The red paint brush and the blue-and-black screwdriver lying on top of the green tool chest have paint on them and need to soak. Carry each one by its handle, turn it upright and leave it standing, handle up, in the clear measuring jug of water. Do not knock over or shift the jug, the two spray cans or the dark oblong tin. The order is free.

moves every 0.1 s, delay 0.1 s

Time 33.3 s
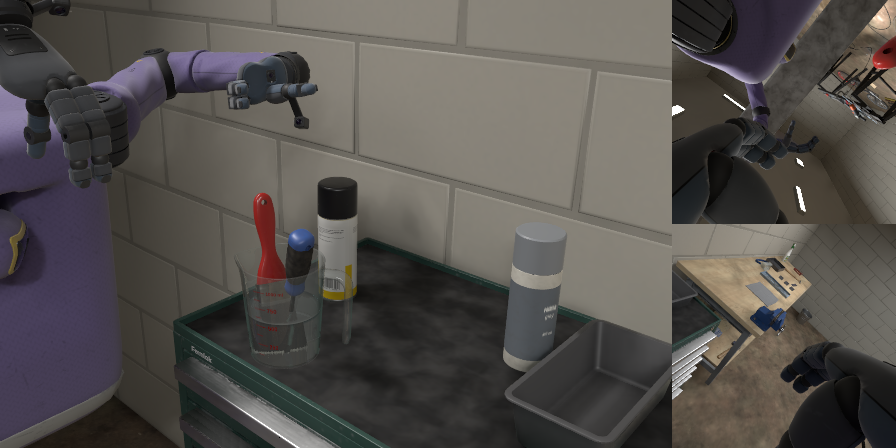C522 R441547401499600500572501430083t517489604i526592607m507592607e367518368 L481553494545485412589500546083t517511604i526409607m507409607e419560581

hold
hold
hold
hold
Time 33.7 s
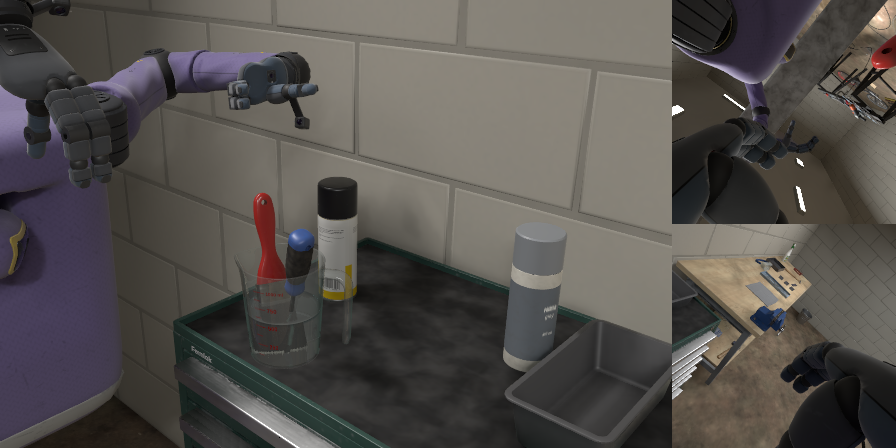C522 R441547401499600500572501430083t517489604i526592607m507592607e367518368 L481553494545485412589500546083t517511604i526409607m507409607e419560581

done
